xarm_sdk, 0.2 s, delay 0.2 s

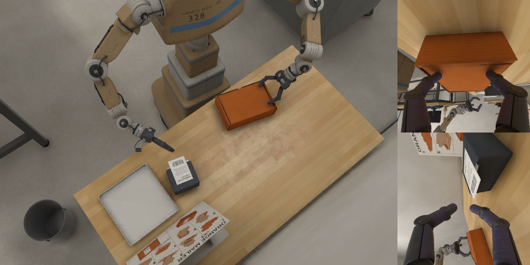R 479 -402 113, 83 53 -20, -25 3 -97, 23, tips 0 -20 145, 0 19 146. L 441 133 91, -7 -61 -79, 99 -14 2, 84, tips 0 50 146, 0 -50 147. Base. Camera 934 -560 1613, -29 19 -94, 49 87 3
right.set_servo_cartesian([479.5, -402.4, 113.4, -101.8, 9.1, -59.4])
right.set_gripper_position(154)
right.move_thumb(0.0, -20.4, 145.0)
right.move_index(0.0, 19.1, 145.5)
left.set_servo_cartesian([440.7, 132.6, 90.8, 178.7, 38.0, 81.3])
left.set_gripper_position(565)
left.move_thumb(0.0, 50.4, 146.4)
left.move_index(0.0, -50.1, 146.8)
base.move(0.0, 0.0, 0.0)

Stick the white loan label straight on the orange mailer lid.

right.set_servo_cartesian([503.1, -403.5, 80.2, -101.8, 9.0, -59.5])
right.set_gripper_position(95)
right.move_thumb(0.0, -18.7, 146.3)
right.move_index(0.0, 17.1, 146.6)
left.set_servo_cartesian([439.7, 132.1, 87.3, 180.0, 37.9, 82.0])
left.set_gripper_position(601)
left.move_thumb(0.0, 55.4, 145.4)
left.move_index(0.0, -50.3, 146.7)
